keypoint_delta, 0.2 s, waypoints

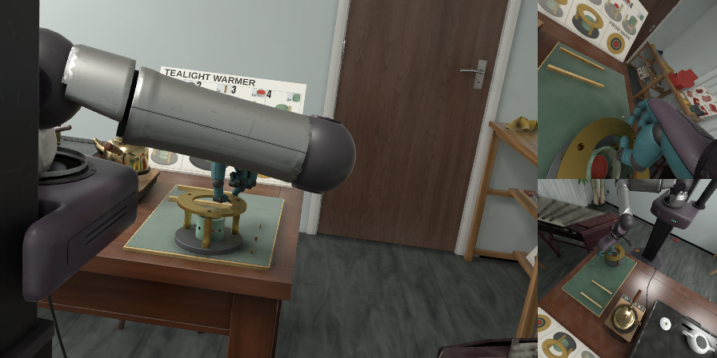R -31 402 1183, 11 99 6, 53 -11 84, 12, tips 18 28 108, 17 64 108, 6 45 63, -10 43 56, -22 41 51. Camera 1271, 3 28 96, 99 -11 0

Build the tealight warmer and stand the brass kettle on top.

R500501501506498508493501488t500522486i504480488m500500500r500500500l500500500
